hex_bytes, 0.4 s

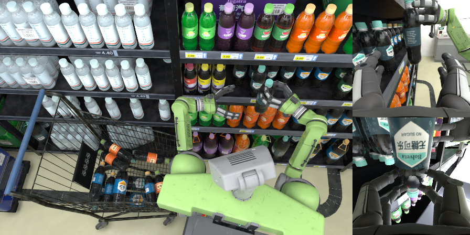R 350 1152 743, -67 -4 74, -74 -2 -68, 54, tips 19 -32 146, 18 38 146, -18 21 145, -18 -15 145. L 208 1258 738, 99 4 9, 9 9 -99, 126, tips 18 73 147, 18 -73 147, -18 -73 146, -18 73 146. Base. Camera 2432, -5 88 47, 100 5 0

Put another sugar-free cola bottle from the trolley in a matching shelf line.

7344515EDD008877B9B0880080080080D8007FC80D7FD80080D7FF80D7C476D27FA125CF6D6004800800800800800800800800800800800800800800800
